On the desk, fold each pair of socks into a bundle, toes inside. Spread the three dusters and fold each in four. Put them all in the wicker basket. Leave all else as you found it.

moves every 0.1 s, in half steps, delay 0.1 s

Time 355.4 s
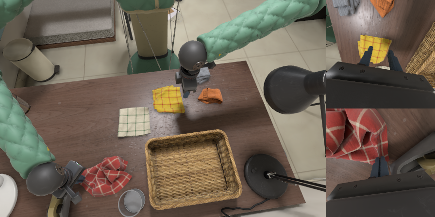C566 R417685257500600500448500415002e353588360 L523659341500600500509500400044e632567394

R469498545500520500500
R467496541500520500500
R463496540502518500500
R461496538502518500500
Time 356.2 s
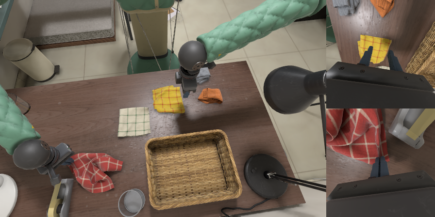C566 R401685273500600500427500432002e334584372 L523659341500600500509500400044e632567394

R462496536500514500500
R464498534502512500500
R468498533502512500500
R475498527500510500500
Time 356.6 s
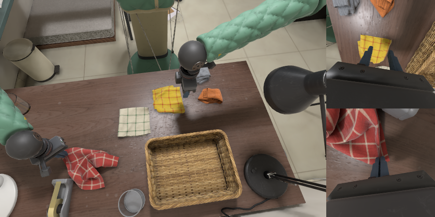C566 R393685280500600500420500440002e326583379 L523659341500600500509500400044e632567394

R480496520500508500500e495498506
R490496513
hold
hold
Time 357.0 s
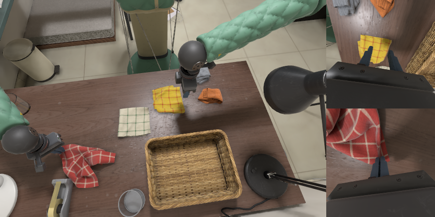C566 R390685282500600500418500442002e324582381 L523659341500600500509500400044e632567394

hold
R500496502
R498496504 L492496499
R493496509498502500500 L479494494
R488496515 L463490486500502500503
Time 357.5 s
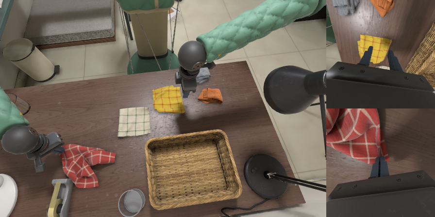C566 R390685283500600500418500442002e323582382 L522658340500600500509500400044e631567392

R484496518500502500500 L450488478
R481496522 L439488473500502500500e439498449
R481496526500504500500 L433488470500504500500
R479496528 L429488470
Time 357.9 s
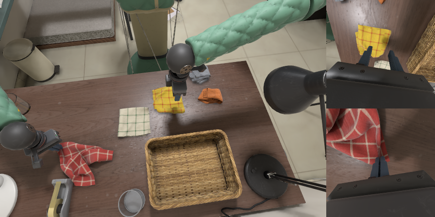C566 R386685286500600500417500443002e319582386 L510657335500600501507501400047e620565383

R479496530500504500500 L431490468498502500500
R481496530 L431490468498502500500e427504451
R481496530500504500500 L431490466500504500500e425504453
R479496530 L431490466e425510455
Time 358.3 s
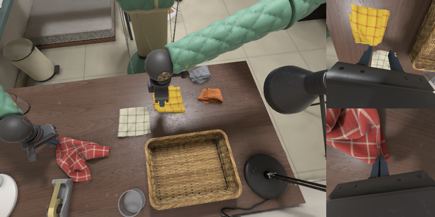C566 R381685292501600500416500446002e314582391 L495655327501600500505500400047e605565374

R478496532502504500500 L432492464500504502500e428512460
R478496534 L432494462
R478496534500504502500 L434494462498502500500
R478496536 L434496462498504500500
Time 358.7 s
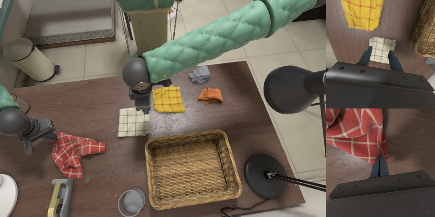C566 R376685299500600500415501448002e309582398 L480654319500600501503501400047e591566366

R480496536500502500500 L434496460e419516467
R480496536500502500500 L438498461498504502500e425516471
R480496536500502500500 L442496461e425518473
R484496532 L453498467500502500500e434520478
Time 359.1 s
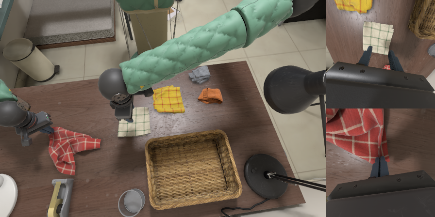C566 R371685306500600500414500449002e304582405 L466654310500600500500500400047e577568361

R487496527500502500500 L461496471500504500500
R492496519 L476496481
hold
hold
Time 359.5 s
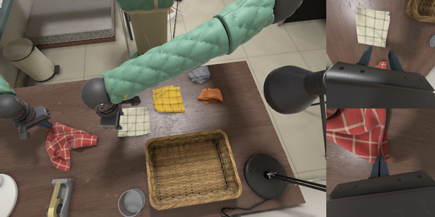C566 R369685310500600500413500450002e302583408 L459654305500600500498501400047e570569359

hold
hold
R501496508500502500500 L488498499
R500496518500504500500 L474498495
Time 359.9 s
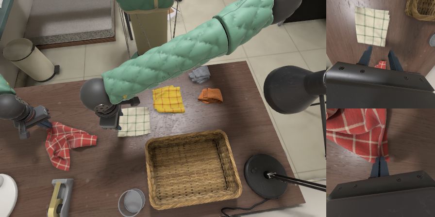C566 R369685311500600500413500450002e302583409 L459654305500600500498500400047e569569359

R501496526500506500500 L464498494
R503496530500506500500 L457498491e443514488
R504496535500508500500 L449500492500502500500e433518486
R506496539500508500500 L449502490e435520489
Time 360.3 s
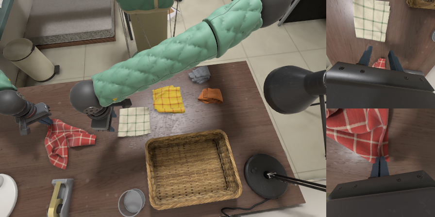C566 R369685316500600500411500454002e299583413 L450654302500600500498500400047e560570357

R507496543500510500500 L447504490500502500500e429526488
R509496543500510500500 L447502490e429524490
R511498546502510500500 L445506492498502502500e430524492
R513496546502508500500 L446508494498502502500e432522494
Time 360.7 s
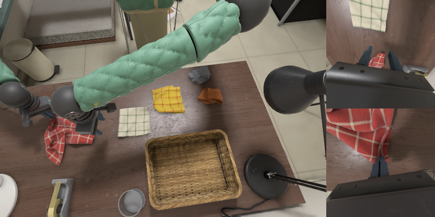C566 R370685324500600500408500460002e296584418 L438655300501600501497501400047e548572355

R517496546500508500500 L448508494
R515496542500508500500 L454506495500502500500
R514498536500508500500 L462508496
R513496528500506500500e502498498 L472506499
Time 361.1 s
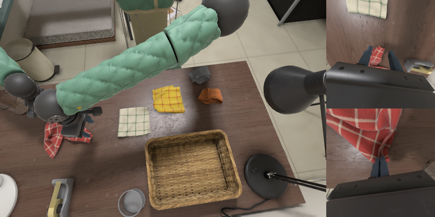C566 R373685333500600500406500465002e294584422 L427658298500600501495501400047e537576354

R508496517 L486502500
hold
hold
hold
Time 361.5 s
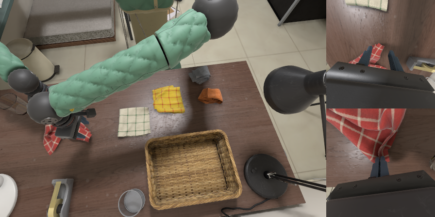C566 R374685336500600500406500467002e294584423 L424659298500600500495500400047e535576354

hold
hold
L502494502
hold
hold
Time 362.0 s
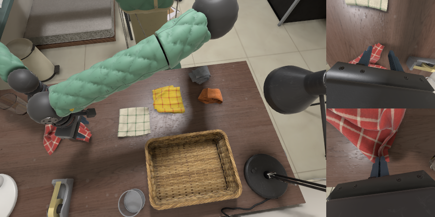C566 R374685336500600500406500467002e294584423 L424659298500600500495500400047e535576354

hold
R504496500 L506496501
R510496497 L512496499 B500500498
R517496494500498500500 L520496498500498500500 B500500494
R523496491500496500500 L527498497500496500500 B500500491
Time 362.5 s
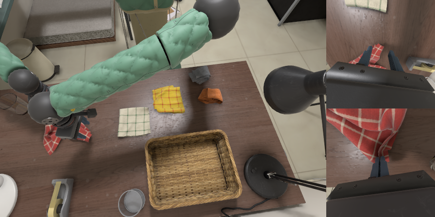C566 R375685336500600500406500467002e294583423 L425659298500600500495500400047e536576354

R528496485500496500500 L535498494500494500500e508508499 B500500488
R534498482500494500500 L543496491498494500500e520506500 B500500485
R541498478500494500500 L549494489498494500500e522508498 B500500483
R547496475498492500500 L555496490500492500500e528510499 B500500481
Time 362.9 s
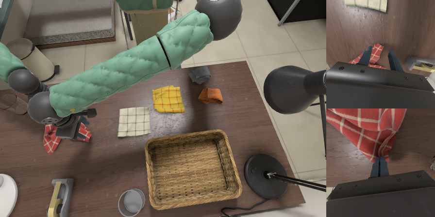C566 R374685336500600500405500467002e295583422 L425658298500600500495500400047e537575351

R549496473498492500500 L562498489500492500500e532506500 B500500480
R551496474500492500500 L564498489500492500500e536508500 B500500478
R554494472500492500500 L566496489500490500500e538506500 B500500477
R556496470500492500500 L566496487500490500500e540510501 B500500477
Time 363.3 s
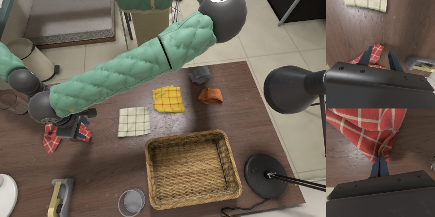C566 R374685336500600500405500467002e295582423 L425659298500600500495500400047e538574348

R556496470500490500500 L566496487500492500500e538508500 B500500477
R554496472500490500500 L566498487500492500500e538510500 B500500477
R549496473498492500500 L562496489500492500500e534510500 B500500479
R547496475498494500500 L558496488500492500500e536508502 B500500480
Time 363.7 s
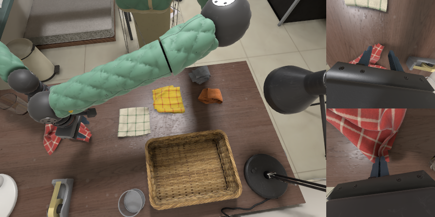C566 R374685336500600500406500467002e296581424 L424659298500600500495500400047e540573344

R543498477500494500500 L554496488500492500500e530508501 B500500482
R536496480500494500500 L545496491500494500500e524510501 B500500484
R532496483500494500500 L539496492500494500500e516508500 B500500486
R525496489 L533498496 B500500489
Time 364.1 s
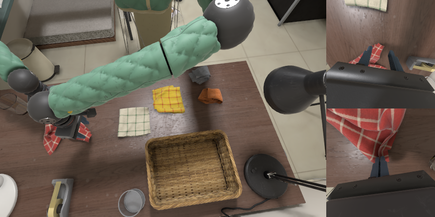C566 R374685336500600500405500467002e297581425 L424659298500600500495500400047e540572341

R519496492500498500500 L523496497500498500500 B500500492
R513496495 L514496500500498500500 B500500495
hold
L504496500
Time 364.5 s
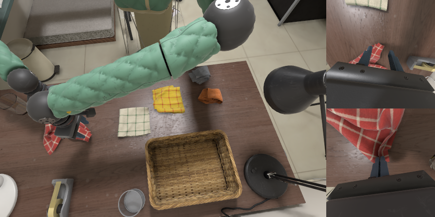C566 R374685336501600500405501468002e297581425 L424659298500600500495500400047e540572340

hold
hold
L500496502
R502496502498500500500 L488498499500504500500
R502496502494500499500 L472498495500508500500
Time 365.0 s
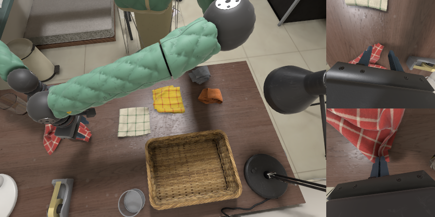C566 R374685336501600500405501468002e297581426 L424659298500600500494500400047e539572340

R502498502492500499500 L455500493500512500500
R502498502492500497500 L443500490500514500500
R502496502490500497500 L439504489500516500500e419526501
R502496502488500497500 L435508487498516502500e413528502
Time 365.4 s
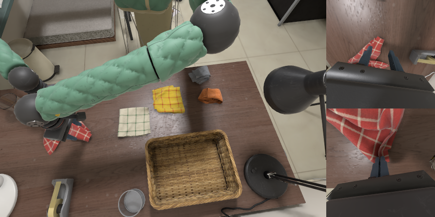C566 R374685336502600495405500468002e295582429 L413659295500600501485501401047e527575340

R502496500488500499500 L435508487498518502500e415528506
R502496502488500499500 L435510487500518500500
R502496500488500497500 L437510485500516500500
R502496500490500497500 L437514487498516502500
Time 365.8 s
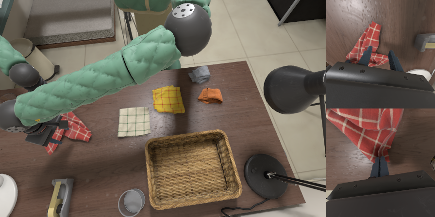C566 R374685336504599486405499468002e293584433 L399662292500600501473501404047e511579341

R504496502490500499500 L441522487498516502500
R504494502490500499500 L443528488500516500500e407542524
R502494502492500497500 L447530488500516500500
R502496502492500497500 L451530488498514502500
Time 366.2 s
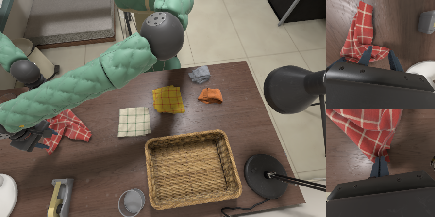C566 R374685336506598479405498467002e292584435 L386668289500600501462501408047e496585345

R502496502494500499500 L463528492498510502500
R504496500494500499500 L472520495498508500500
L486508498
R502496502
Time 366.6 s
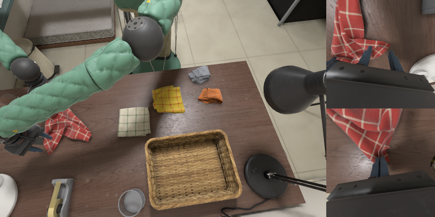C566 R374685336507597475405498467002e291585437 L378673287500600500455500411047e487590348

L504496502500500502500
R502496502
L502498502
L500506502
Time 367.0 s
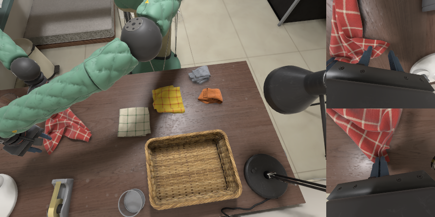C566 R374684336507597475405498467002e291585437 L378673287500600500455500411047e487591347

L500512500
L502520500500502500500
L502526500
L502532502
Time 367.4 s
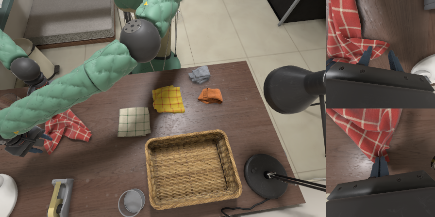C566 R374685336507597475405498467002e291585437 L377677287500600500454500411047e486594348

L502532502498502500500e462534516
L502532502e466530518
L502526502
L504522502
